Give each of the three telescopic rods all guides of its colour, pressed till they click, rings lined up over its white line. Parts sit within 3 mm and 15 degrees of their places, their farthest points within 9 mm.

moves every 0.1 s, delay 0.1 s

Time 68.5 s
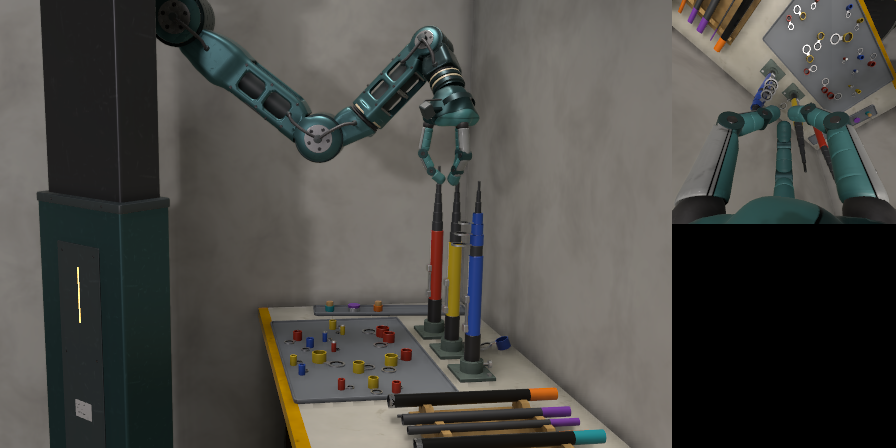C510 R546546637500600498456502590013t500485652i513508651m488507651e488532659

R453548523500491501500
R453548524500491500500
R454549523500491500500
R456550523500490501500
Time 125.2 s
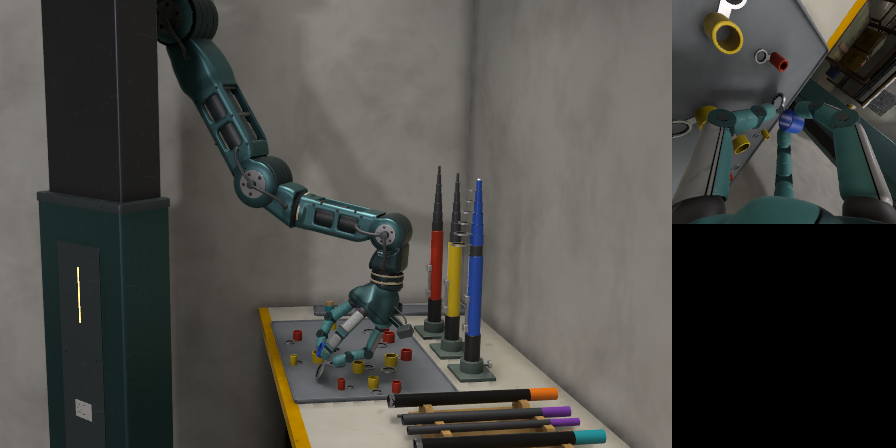C510 R497623621432572485430430484028t500479651i520512652m479512652e464549650

R509505502500500498500
R509505502501500496500
R508504502501500494500
R507504502502500492500
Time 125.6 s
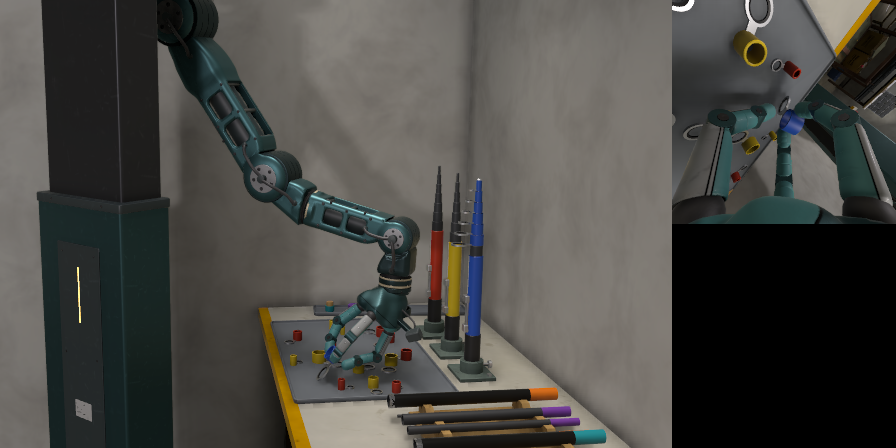C510 R501625622434574485428433483028t500479651i520512652m480512652e468547649

R506504502502500490500i497499499
R505503501502500490500
R503502501502500493500m503499499
R501501501501500496500
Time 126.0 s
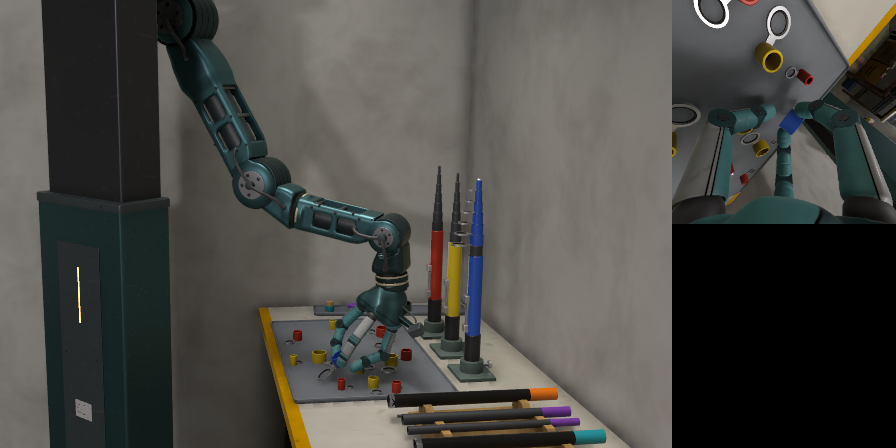C510 R504627623445582487420443481028t500479651i520512652m480512652e463550650

R501500500
hold
hold
hold
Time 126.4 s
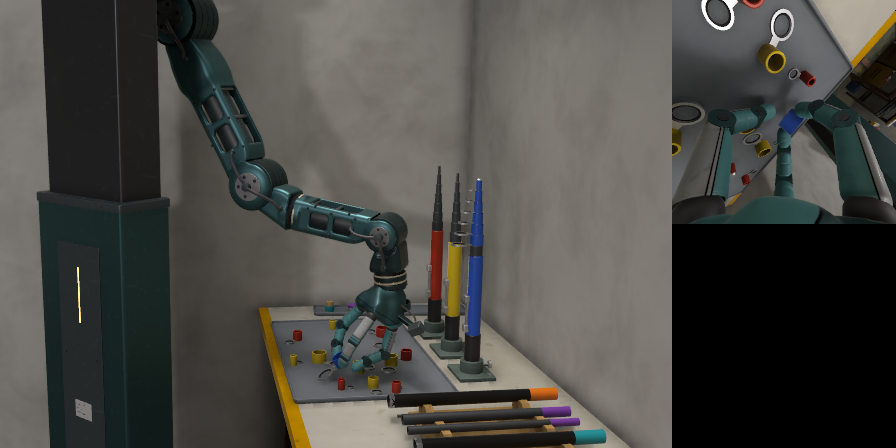C510 R504627623447584487418445481028t500479651i520512652m480512652e461551650

R500501500501500498500
R501501500501500495500
R502502501502500491500
R503503501503500487500
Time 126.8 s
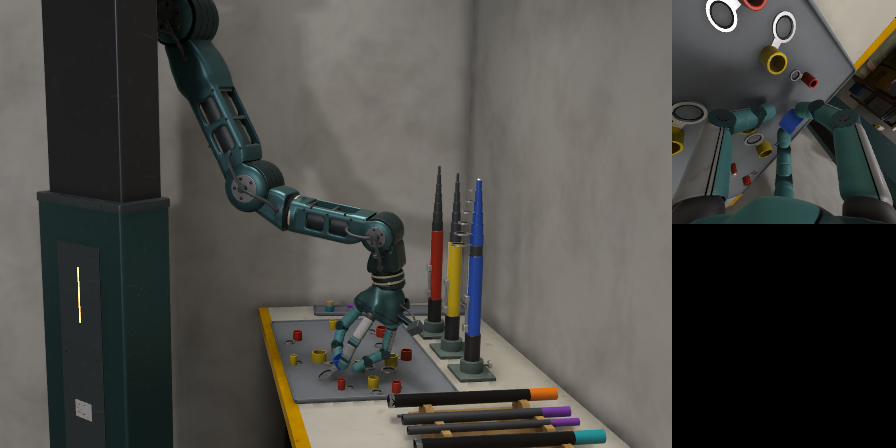C510 R505627623451587488416450481028t500479651i520512652m480512652e460551651

R502504501504500485500
R502504501504500483500
R502503501504500482500
R501503500504500482500
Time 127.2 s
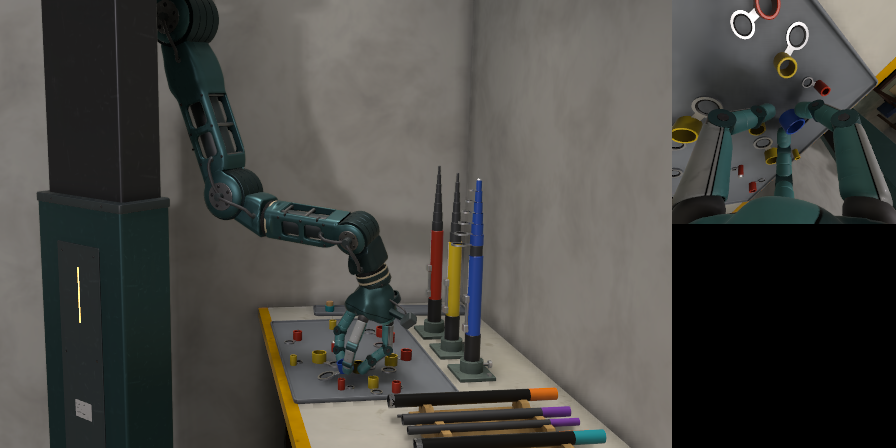C510 R507629623473596494406472478028t500479651i520512652m480512652e450556653

R501504500504500484500
R501505500503500486500
R500504500502501489500
R500502500501501493500
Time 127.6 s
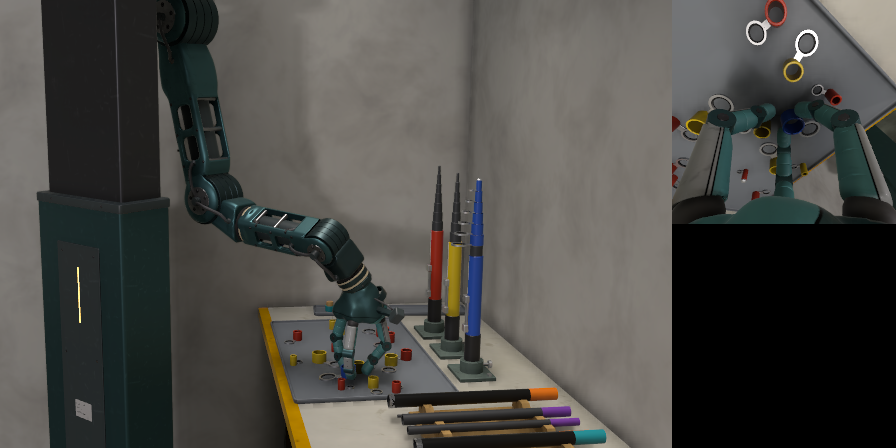C510 R508631624496600499403496477028t500479651i520512652m480512652e440558655

R500501500t500498501i499500500m501500500
Rt500494501i502501500m498501500
Rt500492501i504502500m496502500
Ri504502500m496502500
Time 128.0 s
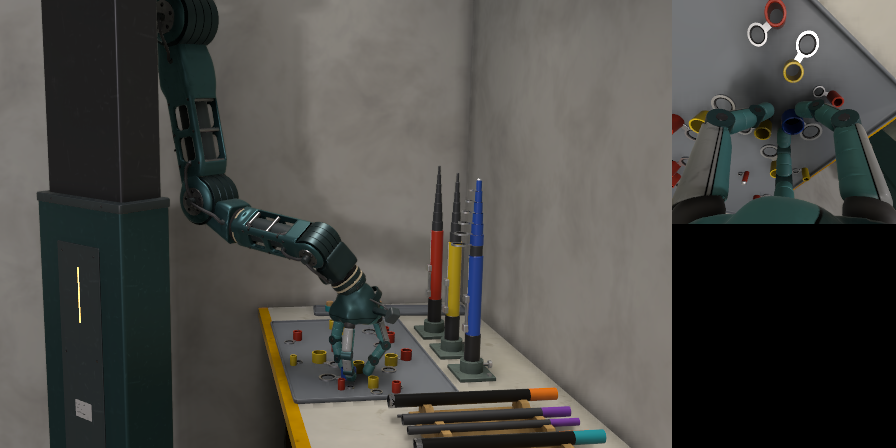C510 R508631624500600500402500478032t500476652i521512652m479512652e437559656

hold
hold
hold
R500493500t500503500i498499500m503499500
R501485500500499500500t500508500i496498500m504497500
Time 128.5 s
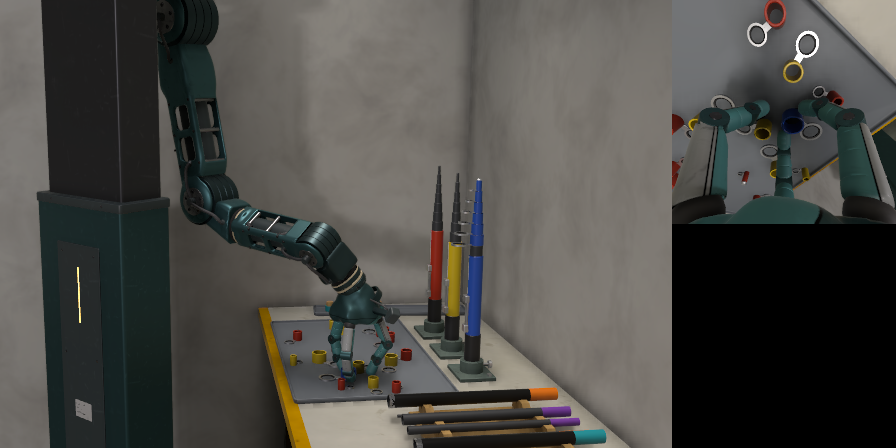C510 R508631624500600500402500478040t500471652i525514652m475514653e437559656

R503471501501498500500t500505500
R507458502501497500500t500505500i496498500m505497500
R516447504501494500500t500504500i496498500m505497500
R524441506502490499500i496498500
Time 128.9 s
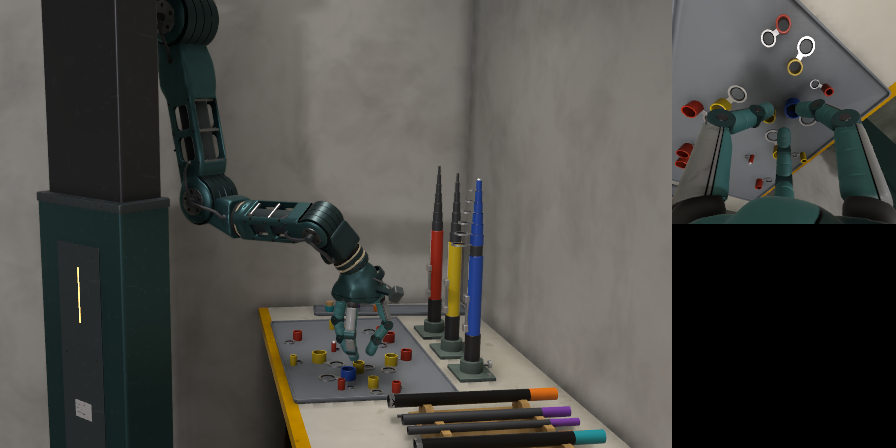C510 R509619624500600500403500475030t500477652i521512652m480512653e437559656

R528439507502488499500t500501499i498499499m502499499
R530440507502487500500t500504498i494496497m506496497
R531440508502486500500t500501500i499499500m501499500
R531440508501486500500t500504499i496498498m505497498
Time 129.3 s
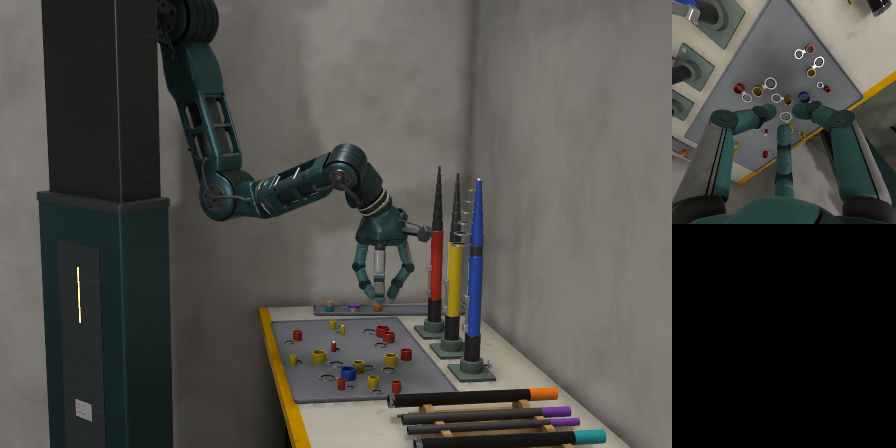C510 R521593627501600502409502459021t500481651i517510651m484509652e450555650

R531441509501486500500t500505498i494496497m507496497
R531442508501486499500t500499501i501500501m498501501
R532442508501486499500
R533442508501486500500t500496502
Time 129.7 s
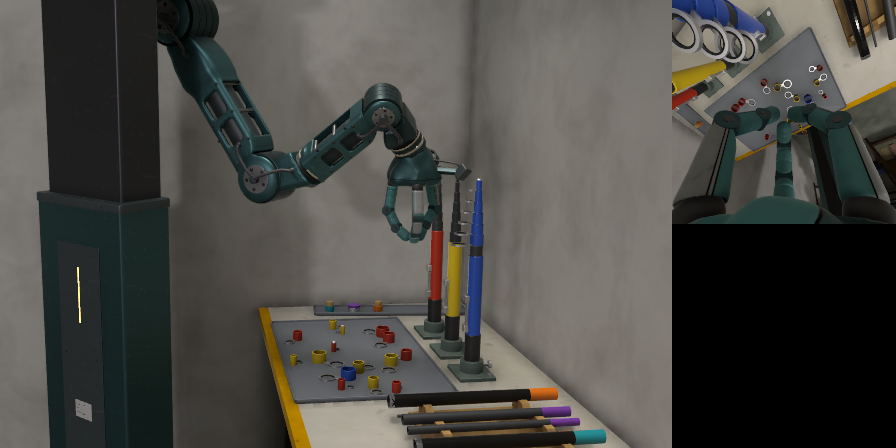C510 R534567630502600504419503441010t500485650i512507649m490506650e469545643

R535444507500486500500
R537449505499486500500
R538461503498488500500
R537477501497490500500
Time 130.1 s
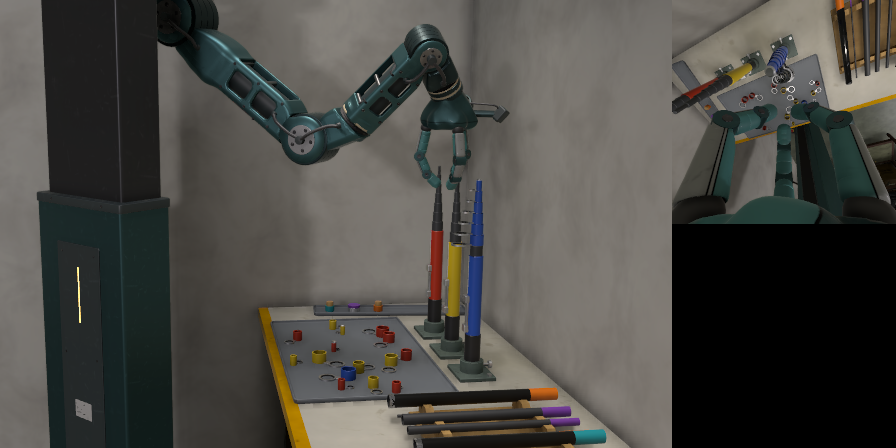C510 R550543633501600503434503425020t500482652i516509652m484509652e489525638

R527497499497494500500
R516512499
R507518499
R502517499
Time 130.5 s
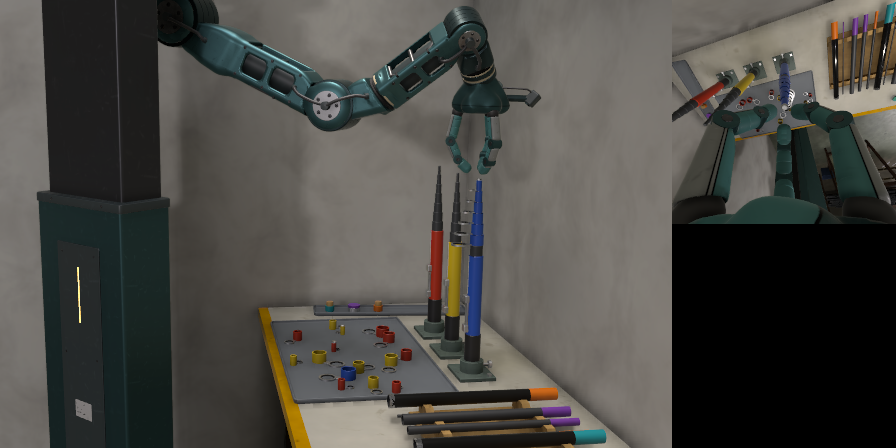C510 R562539633499600500442500419020t500482652i516509652m484509652e497513639

R499513500
R499507500t500502500i498499500m502499500
R500503500500499500500t500505500i496498500m504498500
hold
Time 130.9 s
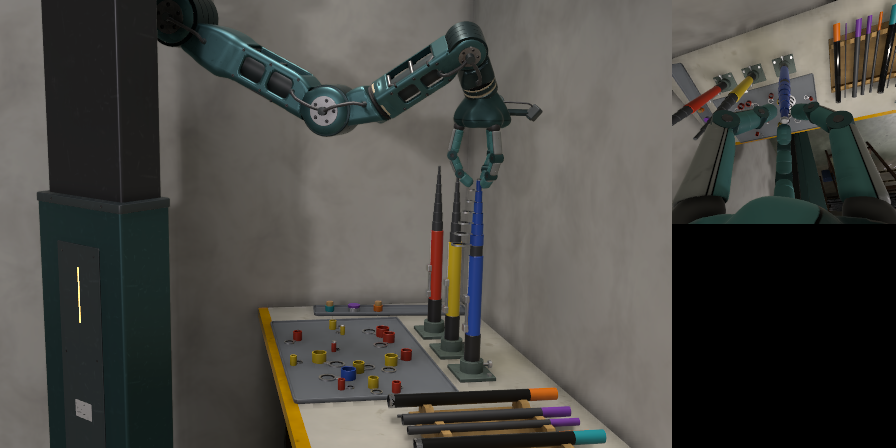C510 R562545633500600500441500419020t500482652i516509652m484509652e496515639

Rt500505500i496498500m504498500
Rt500501500i499500500m501499500
Rt500504498i495497497m505497497
Rt500501500i499499500m502499500
Rt500502499i498499499m503498499
Rt500505498i494497497m506496497
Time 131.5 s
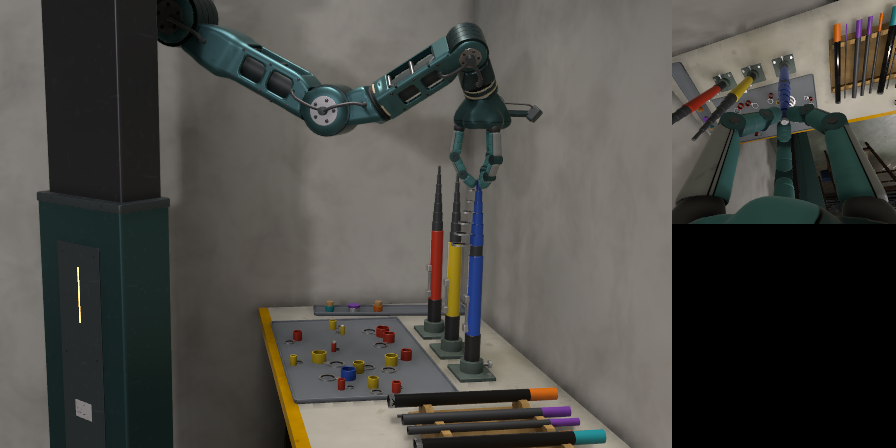C510 R562545633500600500442500418008t500488652i511506652m489506652e496515639

Rt500508496i490494494m510494494
Rt500505498i494496497m507496496
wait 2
Rt500509495i488493493m512493492
Rt500515491i480489487m520489486
R500499500t500518489i478487484m523487483
R500497500i478487483
R500494500t500518489i477487483m523487482
R500491500t500519488i476486481m525486481
R500487500t500522486i473485478m527484478
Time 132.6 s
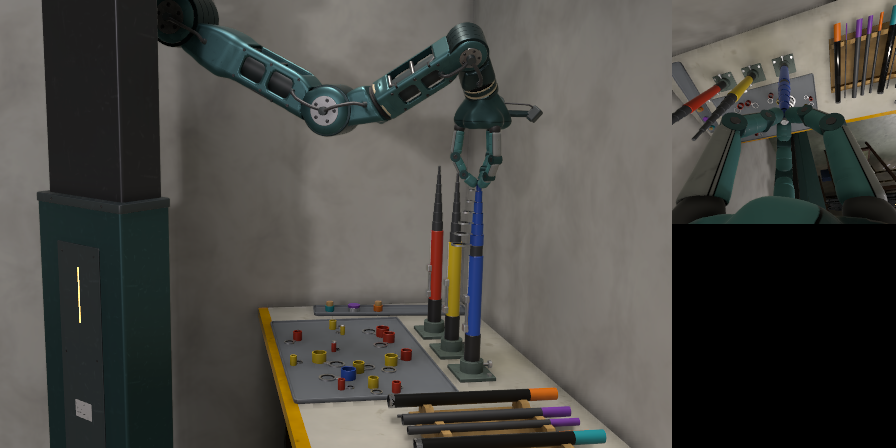C510 R562545633499600500442500419004t500490651i509505651m491505651e496515639

R499483500
R499480500
R499488500
R500495500
